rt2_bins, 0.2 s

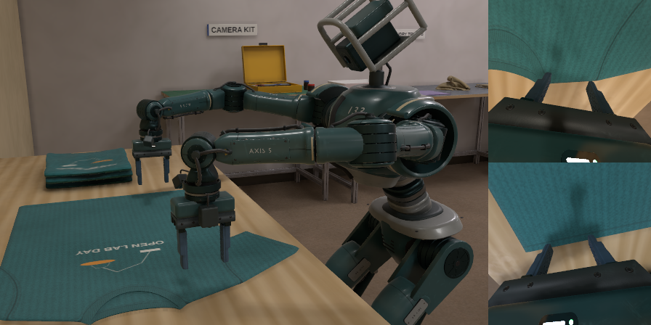R 581 -316 853, 1 1 -100, 100 0 1, 68. L 577 304 862, 0 1 -100, -100 -5 0, 68. Base. Camera 784 1180 1269, -30 -92 -24, -95 31 -1

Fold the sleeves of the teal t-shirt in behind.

0 129 128 120 128 129 128 104 132 132 111 127 129 121 104 128 128 128
